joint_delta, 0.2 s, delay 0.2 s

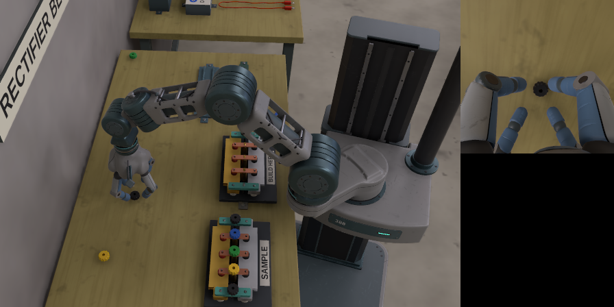R joints 41 44 40 82 1 58 22, 226 -566 41, -1 0 -100, -30 -95 0, 52, tips 0 -35 157, 36 0 157, 0 36 157, -36 0 157. Torso joints 586. Base. Camera 959 -83 1122, -64 -19 -75, -30 96 1

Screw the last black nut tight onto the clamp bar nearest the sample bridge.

R503492508492498496480501t500500499i500500500m500501500r500500500 B500500500
